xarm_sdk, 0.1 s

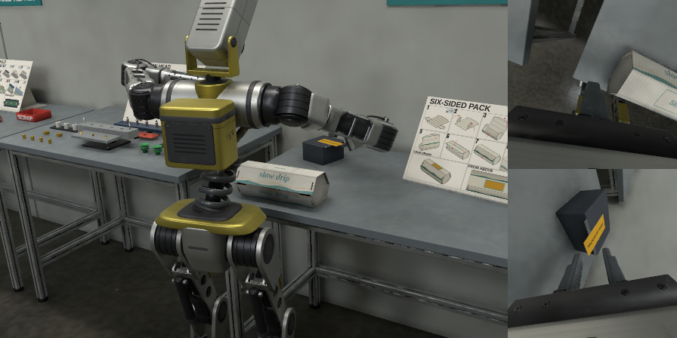R 657 -199 909, 71 53 -46, 24 44 87, 34. L 340 130 956, 0 0 -100, 0 -100 0, 0. Base. Camera -1377 -701 1545, 87 37 -33, 37 -93 -6
right.set_servo_cartesian([657.1, -198.8, 908.8, 118.2, 10.8, 132.3])
right.set_gripper_position(263)
left.set_servo_cartesian([339.6, 130.4, 955.6, -179.9, -0.1, 0.1])
left.set_gripper_position(0)
base.move(0.0, 0.0, 0.0)

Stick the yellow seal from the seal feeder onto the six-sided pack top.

right.set_servo_cartesian([668.5, -190.8, 900.8, 118.3, 10.8, 132.3])
left.set_servo_cartesian([339.7, 130.5, 955.6, -179.9, -0.1, 0.2])
